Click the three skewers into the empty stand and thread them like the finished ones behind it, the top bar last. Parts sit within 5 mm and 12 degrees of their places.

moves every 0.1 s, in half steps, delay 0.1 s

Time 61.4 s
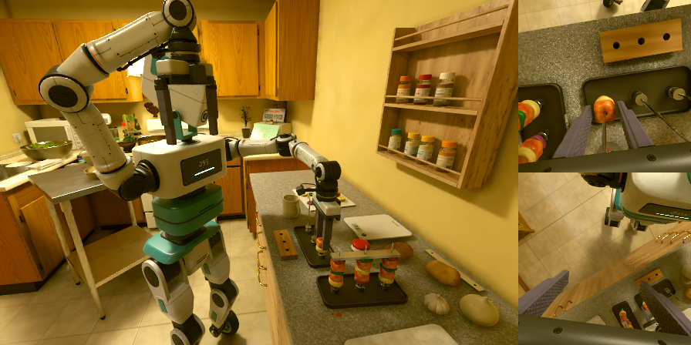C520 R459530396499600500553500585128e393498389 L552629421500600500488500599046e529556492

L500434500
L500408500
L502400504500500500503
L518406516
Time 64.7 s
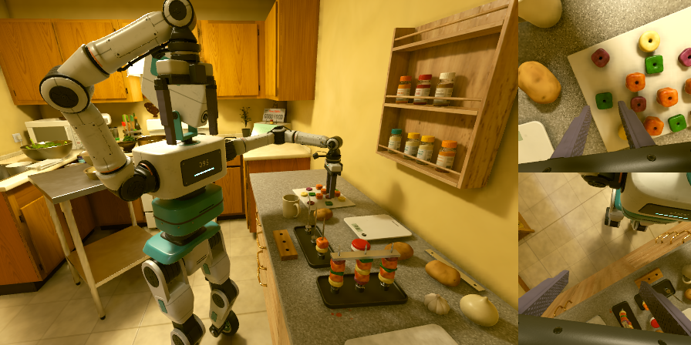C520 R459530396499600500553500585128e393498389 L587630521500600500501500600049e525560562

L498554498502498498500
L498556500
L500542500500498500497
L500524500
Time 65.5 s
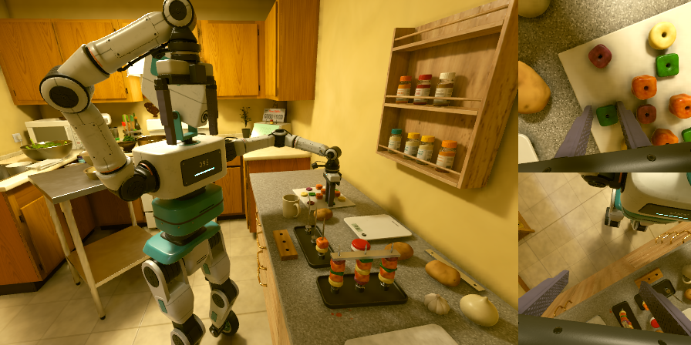C520 R459530396499600500553500585128e393498389 L587642521500600501501499600043e525563562

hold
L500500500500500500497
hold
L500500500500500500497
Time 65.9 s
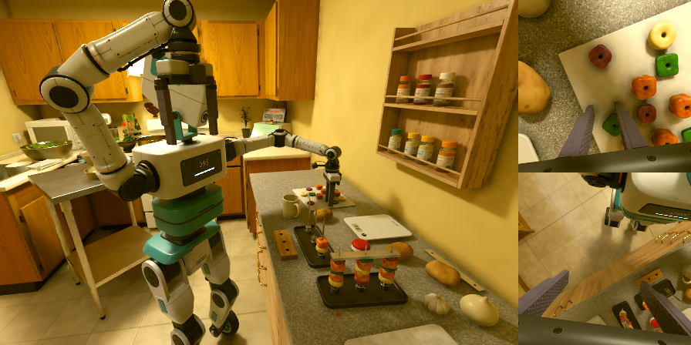C520 R459530396499600500553500585128e393498389 L587642521500600501500499600037e525563562

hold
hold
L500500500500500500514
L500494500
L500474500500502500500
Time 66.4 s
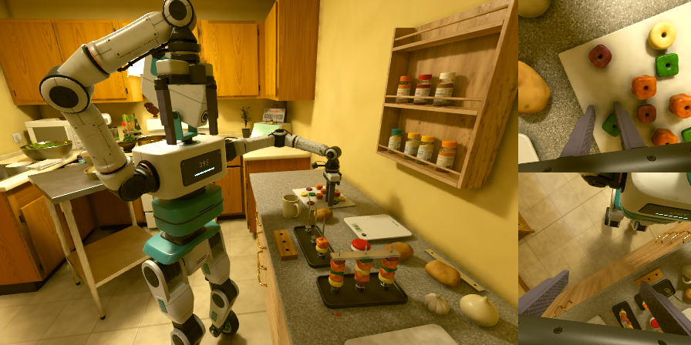C520 R459530396499600500553500585128e393498389 L587642521500600501500499600038e525563562

L500452500
L500446500500498500500
L500454500
L500474500
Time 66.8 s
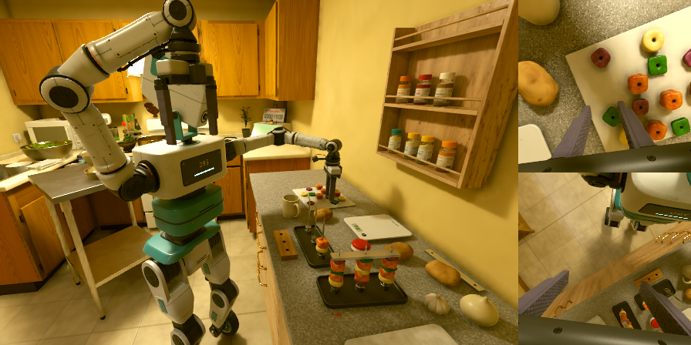C520 R459530396499600500553500585128e393498389 L587631521500600501500499600048e525561563

hold
hold
hold
L504502502500488500500
L508502502500476500500
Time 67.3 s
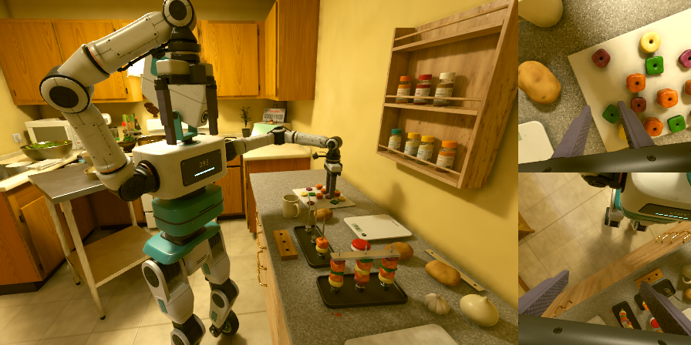C520 R459530396499600500553500585128e393498389 L587630521500600501499499600048e525560562

L512500504500470500500
L514500506500466500500e502490492
L514500506498462500500e504492492
L514500504500462500500
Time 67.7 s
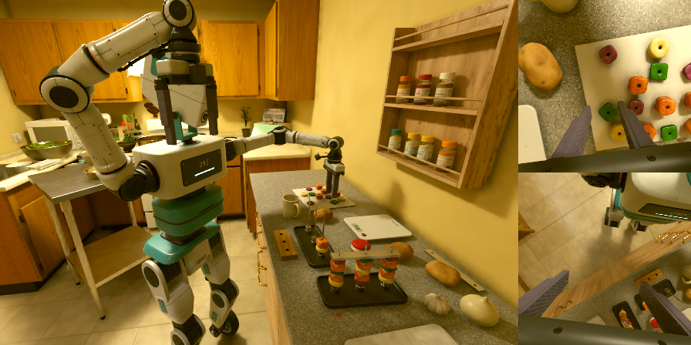C520 R459530396499600500553500585128e393498389 L590630522500600501475499597048e526559560

L512500504500464500500
L514500504500464500500
L514500506500462500500
L514502504500464498500
